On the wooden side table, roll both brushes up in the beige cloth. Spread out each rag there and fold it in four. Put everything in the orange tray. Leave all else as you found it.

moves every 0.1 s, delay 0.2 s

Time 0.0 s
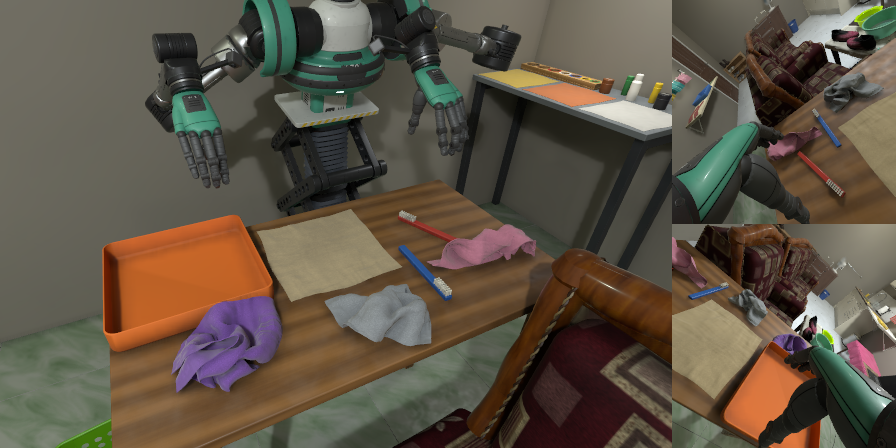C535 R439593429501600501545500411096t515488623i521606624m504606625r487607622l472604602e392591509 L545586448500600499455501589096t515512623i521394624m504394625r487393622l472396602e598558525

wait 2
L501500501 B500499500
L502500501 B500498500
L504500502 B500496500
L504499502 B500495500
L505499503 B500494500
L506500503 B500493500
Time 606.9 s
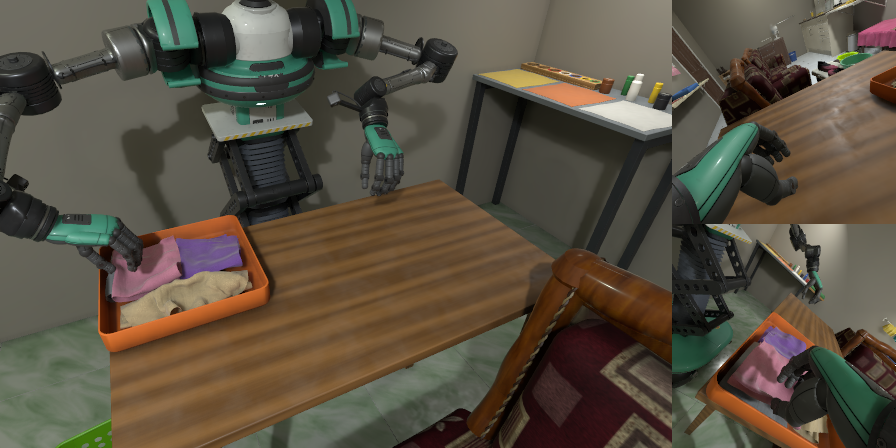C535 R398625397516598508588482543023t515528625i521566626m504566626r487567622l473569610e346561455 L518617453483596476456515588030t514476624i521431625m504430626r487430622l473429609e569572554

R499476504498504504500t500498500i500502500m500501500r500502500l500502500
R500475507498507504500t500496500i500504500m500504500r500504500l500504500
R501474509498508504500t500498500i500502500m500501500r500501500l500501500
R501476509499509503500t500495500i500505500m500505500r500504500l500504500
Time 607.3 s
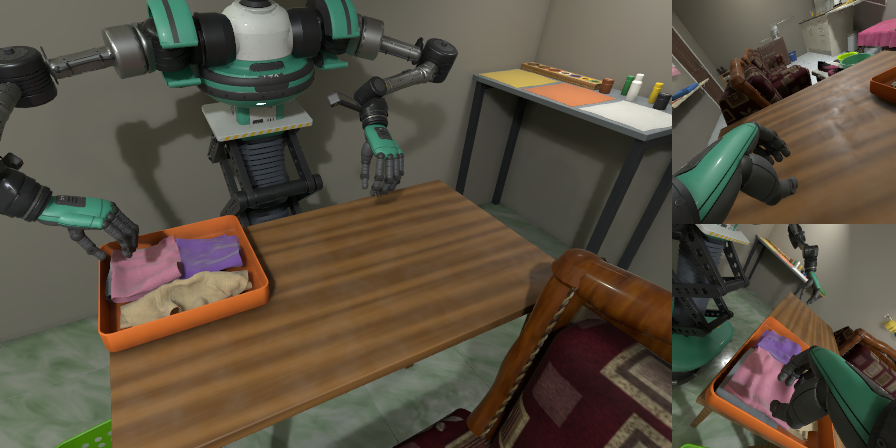C535 R397616398511599505591488540030t515524624i521569626m504569626r487570622l473572610e342557459 L518617453483596476456514588030t514476624i521431625m504430626r487430622l473429609e569572554

R501481507499508503500
R500489504t500497500
R500496502500502501500
hold
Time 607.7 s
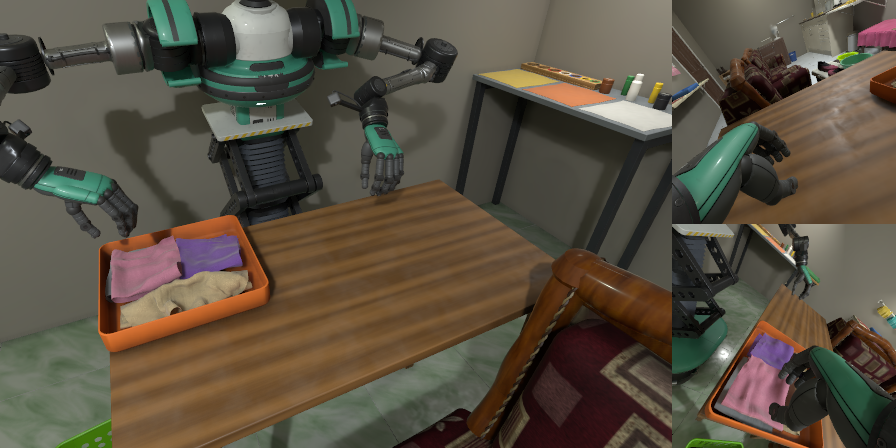C535 R398607401507600502595493530039t515520624i521574626m504574626r487574622l473576610e338553464 L518617453483596476456515588030t514476624i521431625m504430626r487430622l473429609e569572554

R500500500
hold
R500499501t500498500i500502500m500502500r500503500l500503500 L501499501t501503500i500498500m500498500r500497500l500497500
R500497502500502500500 L502497502501500500500
R500495503500504500500t500496500i500504500m500504500r500504500l500505500 L503495503t500505500i500495500m500496500r500495500l500495500
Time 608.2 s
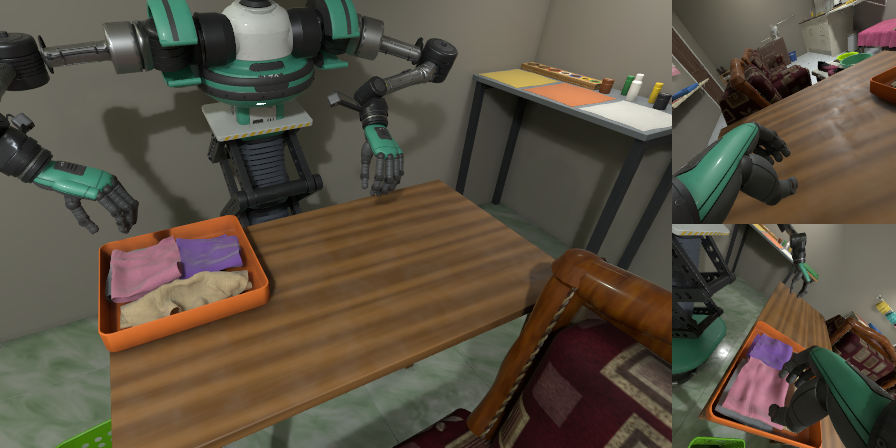C535 R398607401506600502595493529040t515519624i521575626m504575626r487575622l473576610e338553464 L518617453483596476456515588030t514476624i521431625m504430626r487430622l473428609e569572554

R499493504500505500500 L503493504502500500500m500496500
R499493505500505500500t500496500i500504500m500504500r501504500l500504500 L504493505t500504500i500496500m500496500r500496500l500496500
R499492505499505501500t500496500 L504492506502500500500t500503500i500497500m500496500r500497500l500496500
R500492506499506501500t500496500i500504500m500504500r500504500l500503500 L505492506t500504500i500496500m500496500r500496500l500496500
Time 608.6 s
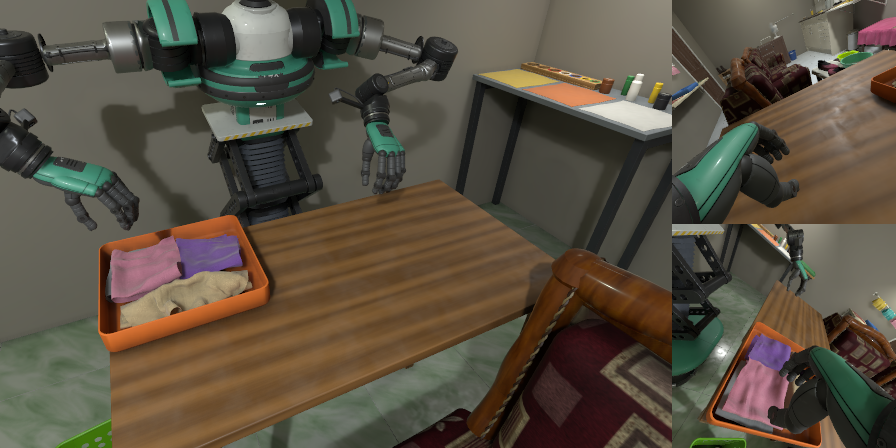C535 R397605402506600502597493524048t515516624i521579626m504579626r487579622l472582610e336552467 L519615454483596478456513589040t515481624i521426625m504426626r487425622l472423609e569570556

R499491506500507501500t500496500r500503500l500503500 L505491506502499500500t500504500i500496500m500496500r500496500l500496500
R499491507500507500500t500496500i500504500m500504500r500504500l500503500e493498511 L505491506t500504500i500496500m500497500r500496500l500497500
R499491507500507500500t500496500i500503500m500503500r500504500l500503500 L505491506502500499500t500505500i500496500m500496500r500496500l500496500
R499491507500507500500t500496500i500504500m500504500r500504500l500504499 L506491506i500496500m500496500r500496500
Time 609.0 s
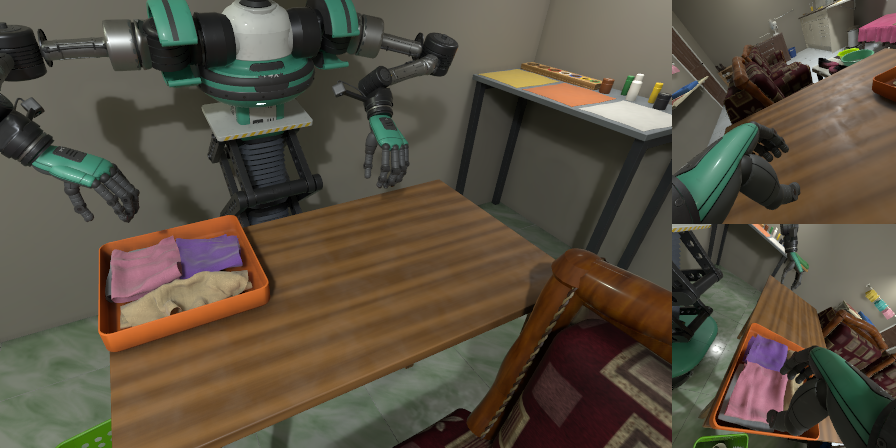C535 R397602405505600501599495516057t515511624i521583626m504583626r488583622l472586610e334550472 L521612457483596480455511589049t515485624i521421626m504421626r487421622l472418609e570567558

R499490507500507501500t500496500i500504500m500504500r500504500 L506490507502500500500t500505500i500495500m500495500r500495500l500496500
R499489507500508501500t500496500i500504500m500505500r500504500l500503499 L506490507503500500500l500497500
R499489507500508501500t500496500i500503500 L506490507503500500500t500505500i500496500m500495500r500495500l500496500
R499490507500508501500t501495500i500504500m500504500r500504500l500506498 L506489507502500500500i500496500l500496499
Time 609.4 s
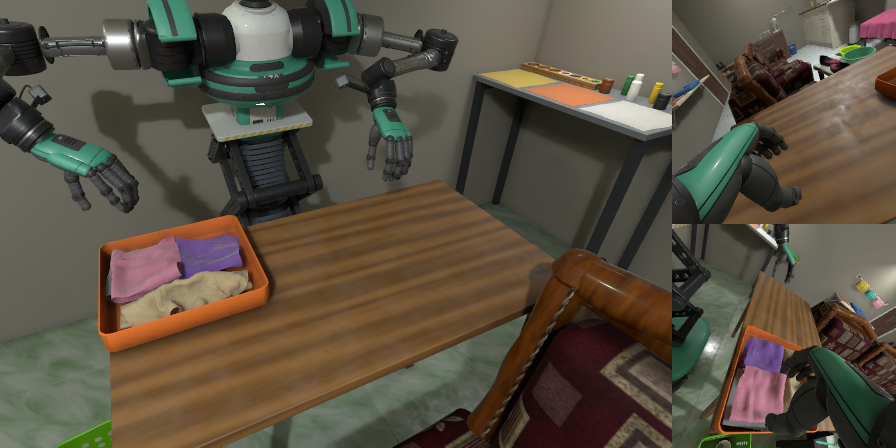C535 R397598407504600500600496506066t515506624i521587626m504588626r488588622l473588610e332548477 L523608460484597482455509589059t515490625i521416626m504416626r487415622l472413609e570565561

R499490507500508501500 L506489507502500500500t500505500i500495500m500495500r500495500l500496499
R499490508500507501500t500495500i500505500m500504500r500505500l500504498 L506489507502500500500t500504500i500496500m500496500r500496500l500496499
R499490507500507500500t500497500 L506490507502500500500t501505500i500495500m500495500r500495500l500496499
R499490507500507500500t500496500i500505500m500505500r500505499l500504498 L506490507502500500500t501505500i500496500m500495500r500496500l500497499
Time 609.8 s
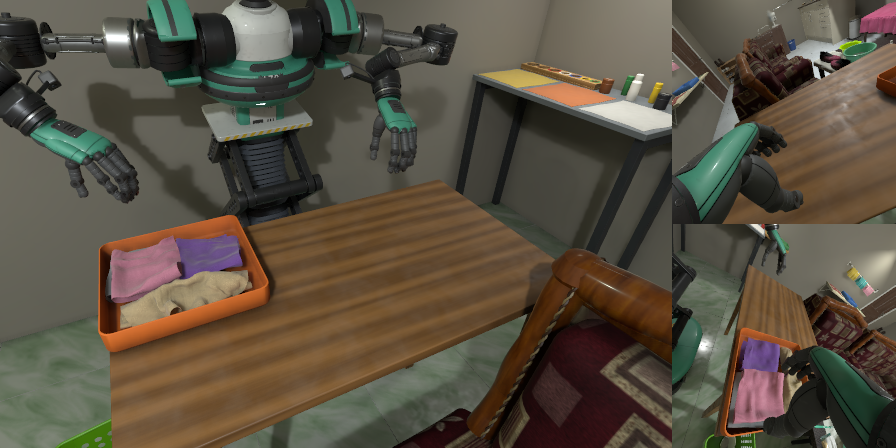C535 R396594410503600500600497494075t515501625i521592626m504592626r488592622l473594608e330547482 L526604463484598485455506589069t514495625i521411626m504411626r487410622l472408608e570562564

R499490507500508501500 L506491506503500500500t500505500i500496500m500495500r500496500l500496498
R499491506500507501500t500496500i500504500m500505500r500504500l499507497 L506491506t500505500i500496500m500495500r500495500l500496498
R500491506500507501500e498501508 L506491506502500499500t500504500i500496500l500496498
R499492506501506500500t500496500i500504500m500504500r500504500l499506497 L505491506t500505500i500495500m500495500r500495500l500494497
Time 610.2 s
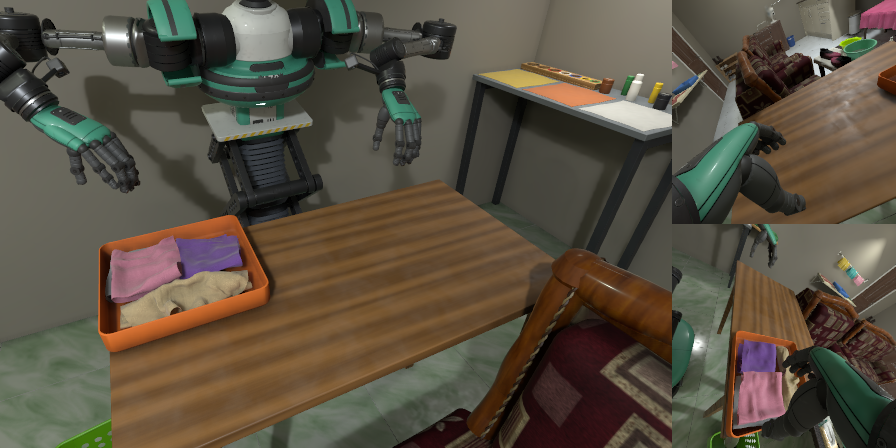C535 R396591413502600499599498485085t515497624i521597626m504597626r487597621l473594607e329545485 L528601465484598488455504589080t515501625i521406626m504405626r487405622l472405607e570560566

R499492506500506500500 L504492505502500500500i500496500
R499493505500505501500t500496499i500503499m501504499r500504500l500503498 L504493505t500505499i500495499m500495499r500495500l500494497
R500493504500505501500r500503500 L504494504502500500500
R500494504501504500500t500496499i500504499m500504500r500504500l499505497 L504494503t500505499i500495499m500495500r500495500l499494497
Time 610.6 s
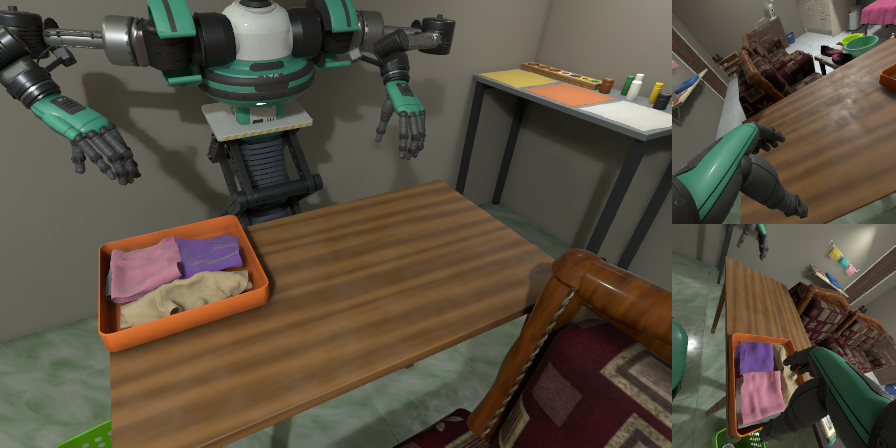C535 R395587415501600499597499475095t515492624i521602625m503601626r487602622l472599605e328545490 L530597468484598491455501589093t515507624i521399626m504399626r487399622l473402606e570557569

R499496503501504500500m500503500r500503500l499505497 L503495503
R499497502 L502496502
R500498501
hold
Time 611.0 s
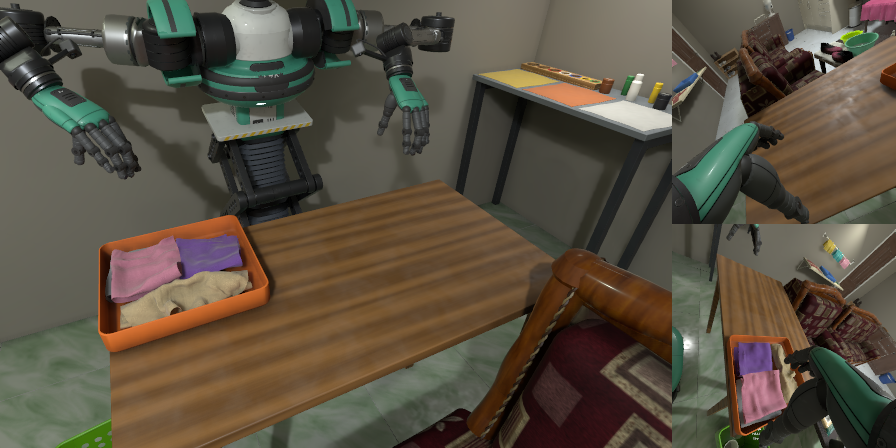C535 R395585417500600500595500470096t515488623i521606624m504606625r487607622l472601604e327544492 L531595469484598492455500589096t515512623i522394624m503394625r487394622l472396602e569556570

hold
hold
hold
hold
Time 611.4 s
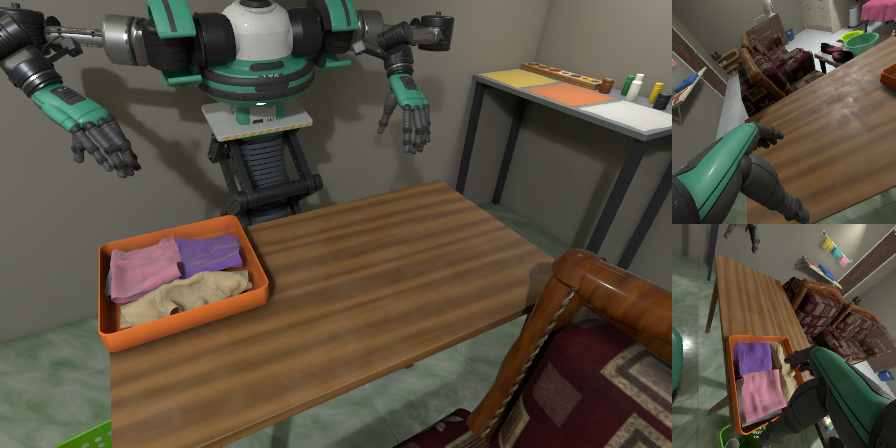C535 R395585417500600500595500470096t515488623i521606624m504606625r487607622l472601604e327544492 L531594469484598492455500589096t515512623i522394624m503394626r487394622l472395602e569556570

hold
hold
hold
hold
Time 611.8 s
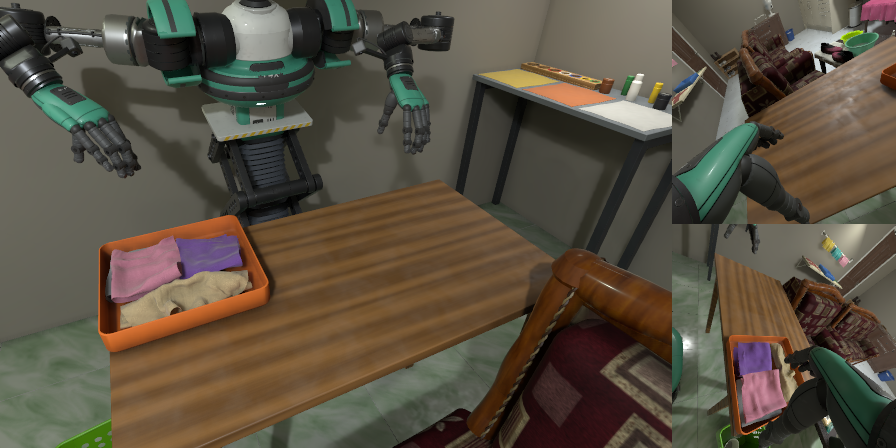C535 R395585417500600500595500470096t515488623i521606624m504606625r487607622l472601604e327544492 L531594469484598492455500589096t515512623i522394624m503394626r487394622l472395602e569556570

hold
